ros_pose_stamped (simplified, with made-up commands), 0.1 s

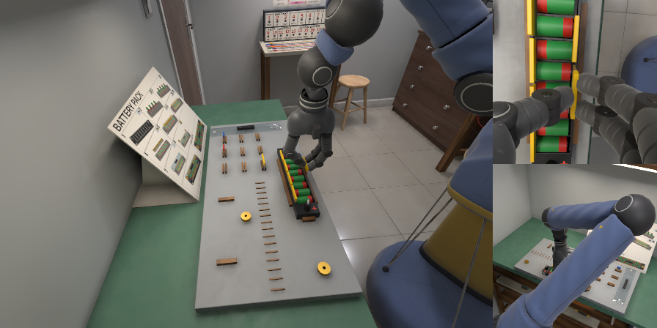R 534 -427 917, -11 -7 -99, -87 49 6, 0, tips 0 -11 175, 15 10 177, -15 9 178. Base. Camera 930 -92 1332, -40 -66 -64, -83 55 -5
pose: {position: {x: 0.5338, y: -0.4274, z: 0.9169}, orientation: {x: 0.504, y: -0.861, z: 0.002, w: 0.062}}
gripper: {position: 0.0000}
thumb: {thumb_x: 0.0000, thumb_y: -0.0114, thumb_z: 0.1755}
index: {index_x: 0.0152, index_y: 0.0097, index_z: 0.1773}
middle: {middle_x: -0.0152, middle_y: 0.0092, middle_z: 0.1779}
base: {forward: 0.0000, left: 0.0000, turn_left: 0.000}

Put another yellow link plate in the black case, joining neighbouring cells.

pose: {position: {x: 0.5339, y: -0.4276, z: 0.9136}, orientation: {x: 0.504, y: -0.861, z: -0.001, w: 0.059}}
gripper: {position: 0.0005}
thumb: {thumb_x: 0.0000, thumb_y: 0.0149, thumb_z: 0.1602}
index: {index_x: 0.0152, index_y: -0.0098, index_z: 0.1668}
middle: {middle_x: -0.0152, middle_y: -0.0135, middle_z: 0.1671}
